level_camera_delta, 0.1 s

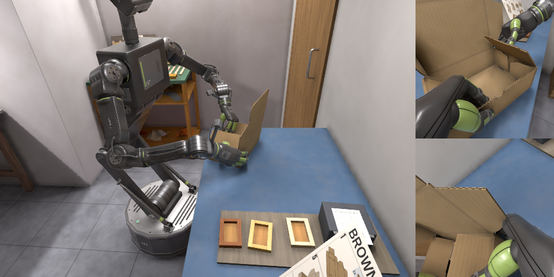R 75 604 859, 25 40 88, 81 41 -41, 86, tips 10 -2 125, 21 97 126, 4 102 126, -12 102 121, -28 97 106. L 35 648 1041, -34 86 -37, -67 5 74, 0, tips 20 -41 123, 22 -54 126, 4 -48 123, -12 -44 119, -26 -50 109. Base. Camera 694, -3 54 84, 100 6 0

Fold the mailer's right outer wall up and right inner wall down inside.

R508505505500520500481t505510501i500498500m500499500r500498501l500500500 L497514503503500501500t502464478i496524488m501508496r500502499l499500500 B500500500
